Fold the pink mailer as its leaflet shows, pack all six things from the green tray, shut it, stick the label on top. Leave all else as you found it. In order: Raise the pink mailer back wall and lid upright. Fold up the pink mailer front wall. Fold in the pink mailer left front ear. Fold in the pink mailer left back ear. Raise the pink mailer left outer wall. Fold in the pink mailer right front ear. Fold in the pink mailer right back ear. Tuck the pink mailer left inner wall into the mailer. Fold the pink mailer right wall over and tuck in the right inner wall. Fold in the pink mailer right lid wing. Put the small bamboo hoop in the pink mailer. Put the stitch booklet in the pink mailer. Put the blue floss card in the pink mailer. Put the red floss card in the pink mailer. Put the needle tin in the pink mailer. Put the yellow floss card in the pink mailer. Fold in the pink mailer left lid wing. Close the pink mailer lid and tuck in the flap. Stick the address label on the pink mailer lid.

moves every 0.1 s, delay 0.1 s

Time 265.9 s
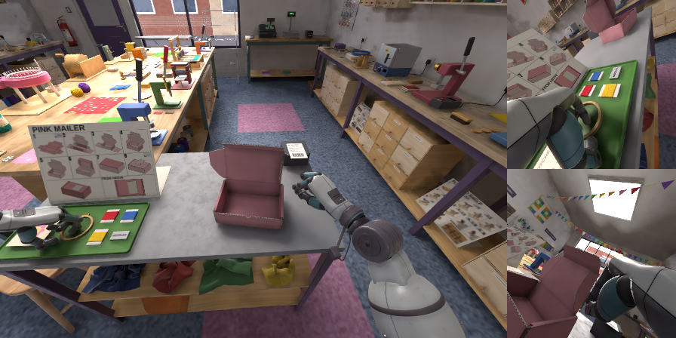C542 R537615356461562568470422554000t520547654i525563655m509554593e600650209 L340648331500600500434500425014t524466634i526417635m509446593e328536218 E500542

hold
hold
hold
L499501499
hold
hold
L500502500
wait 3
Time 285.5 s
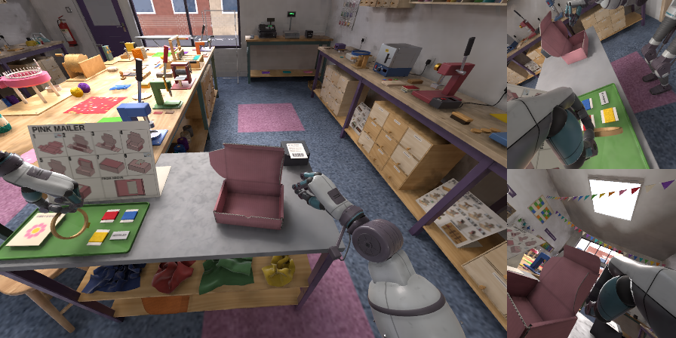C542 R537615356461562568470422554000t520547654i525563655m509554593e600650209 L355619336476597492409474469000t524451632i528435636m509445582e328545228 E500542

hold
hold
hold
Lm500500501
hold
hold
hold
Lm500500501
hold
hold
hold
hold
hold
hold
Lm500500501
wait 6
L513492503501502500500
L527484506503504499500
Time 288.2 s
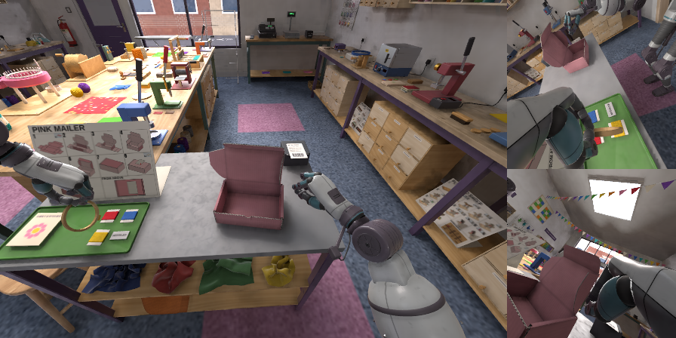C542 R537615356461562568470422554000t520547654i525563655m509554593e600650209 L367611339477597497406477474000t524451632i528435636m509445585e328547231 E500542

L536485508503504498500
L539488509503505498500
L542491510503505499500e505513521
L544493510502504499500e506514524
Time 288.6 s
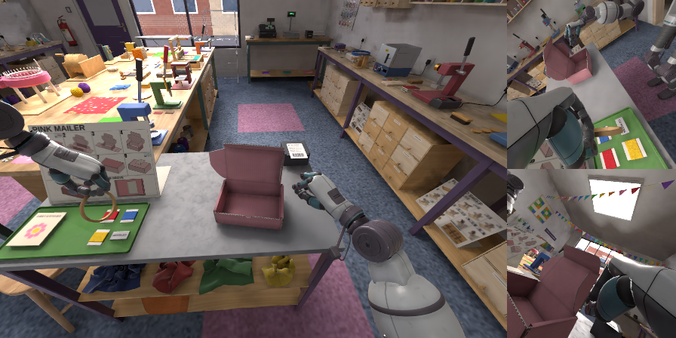C542 R537615356461562568470422554000t520547654i525563655m509554593e600650209 L382605343479598503404480479000t524451632i528435636m509445585e330551236 E500542

L545495511502504498500
L545497510502504498500
L545498510502504499500
L545497510502505499500
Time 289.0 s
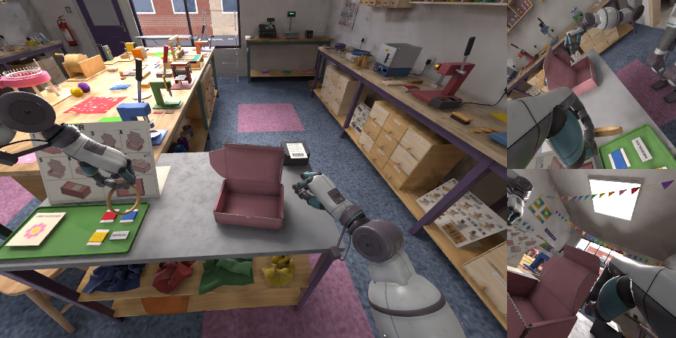C542 R537614356461562568470422554000t520547654i525563655m509554593e600650209 L401603348481598507403482484000t524451632i528435636m509445585e333558247 E500542

L545497511503505498500t501497499i501506496m500500498
L545497511503504498500
L545498510502504498500t501496499i501507496m500500497e516514531
L545497510502504499500t501498500i501505497m500500499e518513532
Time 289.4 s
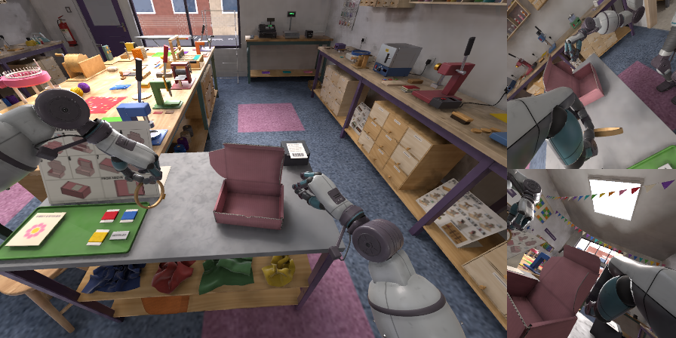C542 R537614356461562568470422554000t520547654i525563655m509554593e600650209 L420602352483598511402484490000t524451632i528435636m509445584e339566259 E500542

L545498510503504499500e520513532
L546498510503504499500m500500502e521514531
L546499507502504498500e521513530
L546498505502504498500
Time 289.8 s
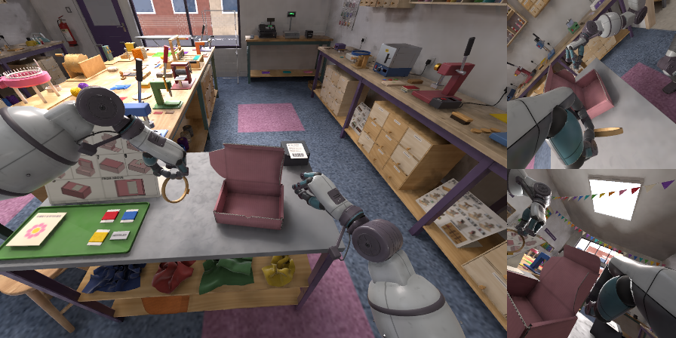C542 R537615356461562568470422554000t520547654i525563655m509554593e600650209 L438601357485598516401485495000t524451632i528435636m509445583e347572273 E500542

L545499503501503498500
L546500501501502498500
L546501499500501498500t501497499i501506496m500500499
L547501498500501497500
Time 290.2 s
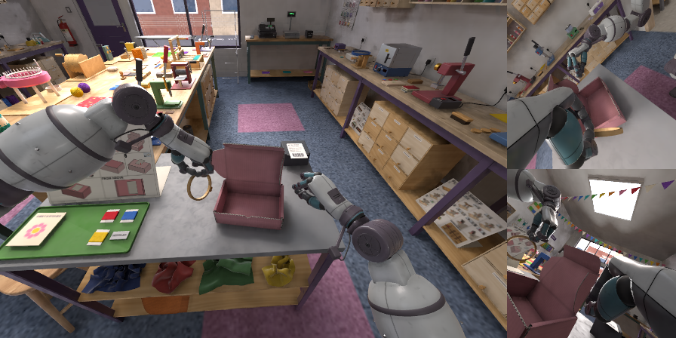C542 R537615356461562568470422554000t520547654i525563655m509554593e600650209 L458601358488598517401488499000t524451632i528435636m509445584e356576285 E500542

L546500498t501496499m500500497
L546502497501502498500t501498500i501505497m500500499e526508524
L546503498501502498500e527507523
L545506498500502497500m500500502
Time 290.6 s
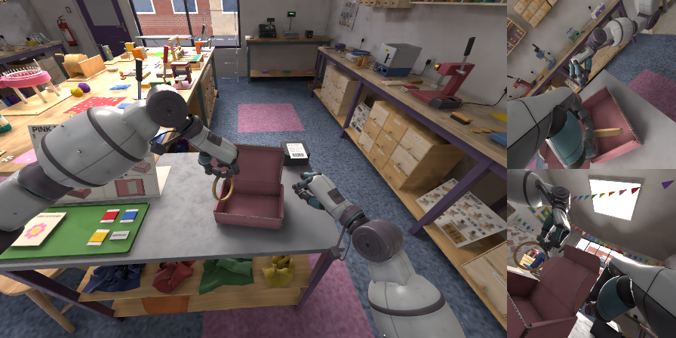C542 R537615356461562568470422554000t520547654i525563655m509554593e600650209 L477601358490598518400490501000t524451632i528435636m509445582e367581295 E500542

L539510499500501497500
L533516499
L527520500500501498500t501497499i501505496m500500499
L523523501500501497500
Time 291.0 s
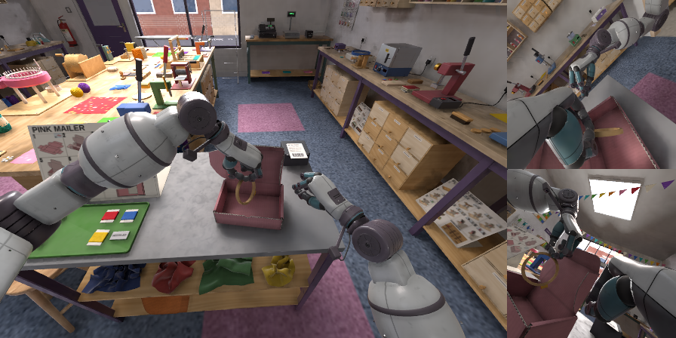C542 R537615356461562568470422554000t520547654i525563655m509554593e600650209 L494606357493598518400493502000t524451632i528435636m509445584e378585302 E500542

L520525501t501496499i501506496m500500498
L518525501501500498500t501498500i501505497
L513523501
L507520502m500500502
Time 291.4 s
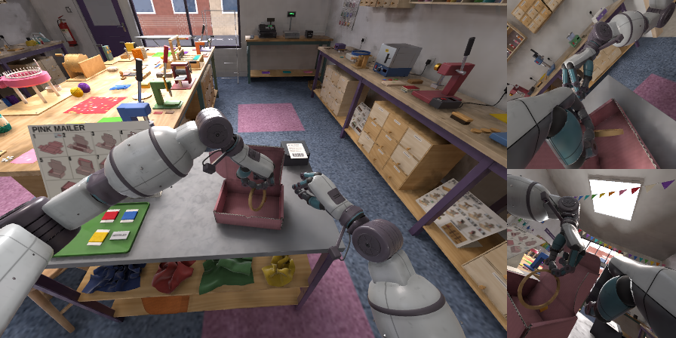C542 R537615356461562568470422554000t520547654i525563655m509554593e600650209 L503616358496598517400496503000t524451632i528435636m509445582e384592303 E500542

L503517502
L501518502
L498517502
L494514502499500500500
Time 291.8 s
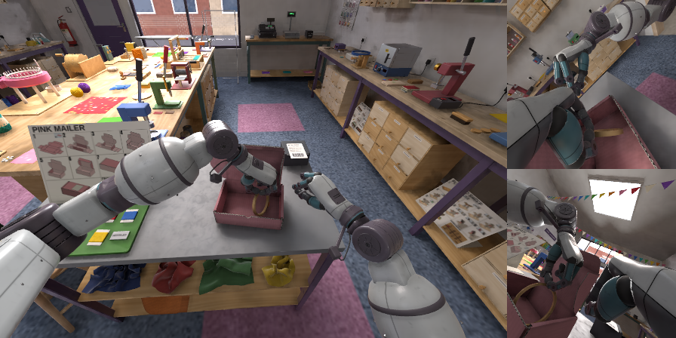C542 R537615356461562568470422554000t520547654i525563655m509554593e600650209 L505624359497598518400496503000t524451632i528435636m509445584e385596302 E500542

L492513502
L492514502499500500500
L492518501499500499500
L493521501m500500501e494505492
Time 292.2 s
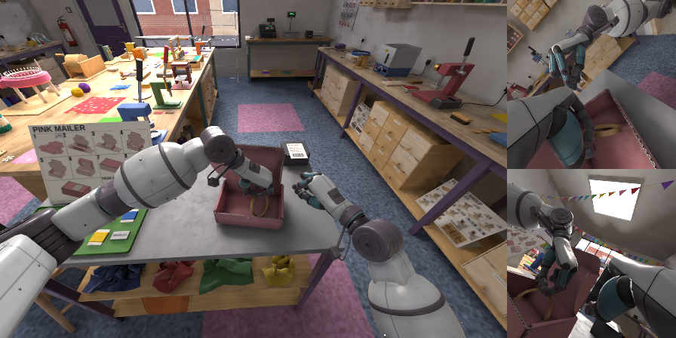C542 R538615356461562568470422554000t520547654i525563655m509554593e600650209 L502628360497598517400496503000t523452631i528436636m509445584e384597300 E500542

L493518503500500499500e494503493
L493514503500500499500t501496498i501505496
L492516501499500498500t501495498i501506496m500500499
L493516502499500498500m500500498
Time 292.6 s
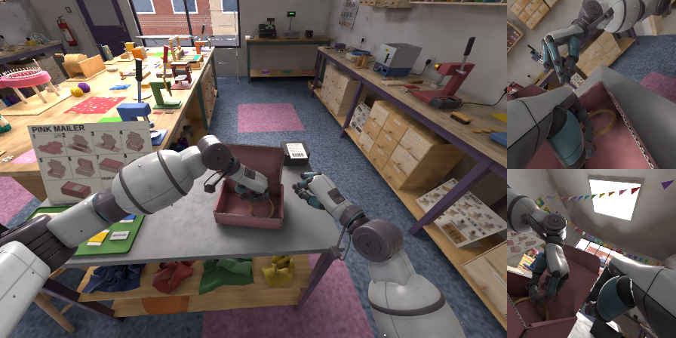C542 R537615356461562568470422554000t520547654i525563655m509554593e600650209 L499636360498599516400498503000t524452633i528435636m509445585e381599296 E500542

L494516502499501498500t501494498i501507496m500500497
L496516501499501498500
L497514501t501493496i502507495m500499497
L498512501
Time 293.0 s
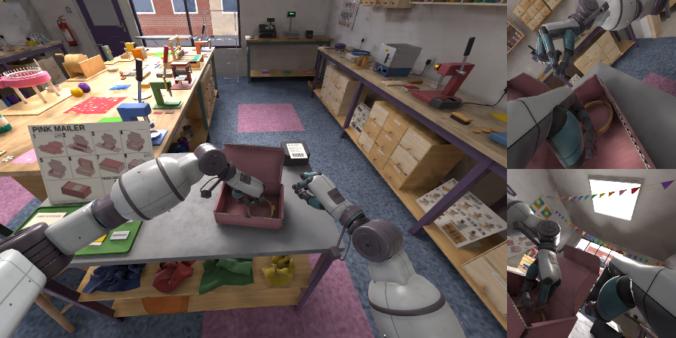C542 R537615356461562568470422554000t520547654i525564655m509554593e600650209 L497643361501599514400501504000t524453633i528436636m509445582e380602293 E500542

L499508500
hold
hold
hold
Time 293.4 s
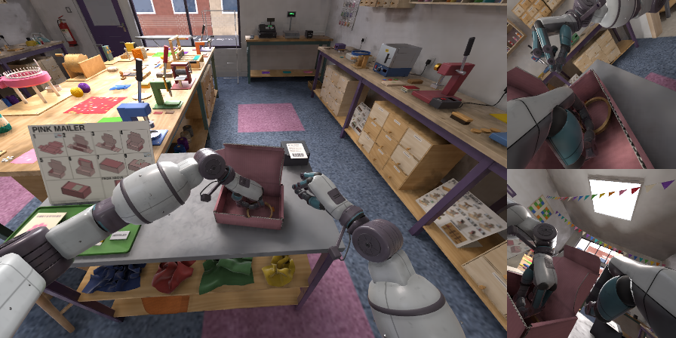C542 R537615356461562568470422554000t520547654i525564655m509554593e600650209 L496646361502599514400501504000t524452633i529436636m509444580e380603292 E500542

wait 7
Lt500492496i500506497m500500499
hold
hold
Lt501493496
Lt501497498i501503498
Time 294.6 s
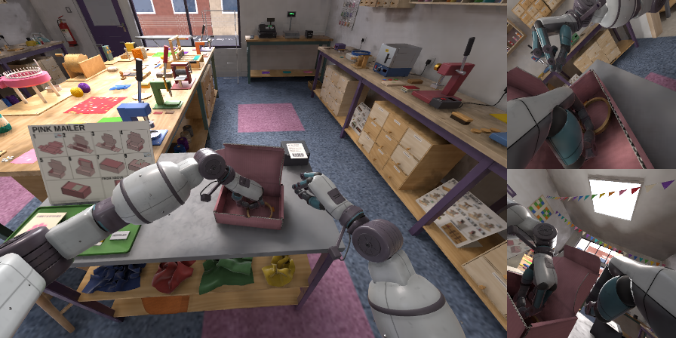C542 R537615356461562568470422554000t520547654i525564655m509554593e600650209 L496646361502599514400501504000t523452633i528436636m509444579e380603292 E500542

Rt501504499 Lt501500500i501500500
Lt500501500i500499500
hold
Lt500504500i499494500m500501506
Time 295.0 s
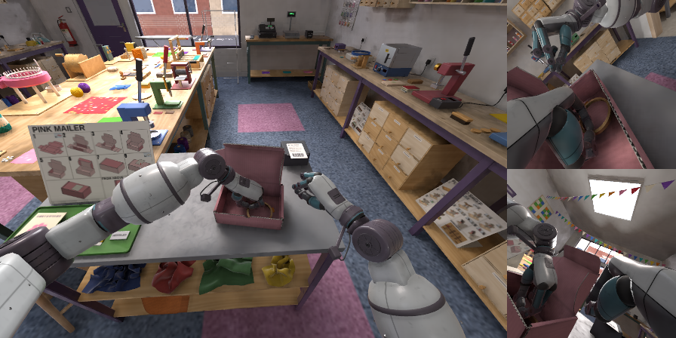C542 R537615356461562568470422554000t520548654i525564655m509554593e600650209 L496646361502599514400501504000t524453633i529435636m509444579e380603292 E500542

Lt500507501i498491500m500502509
Lt500510500i498489499m500502509
Lt500511501i498489499m499500507
Lt501512501i499489499m499499505
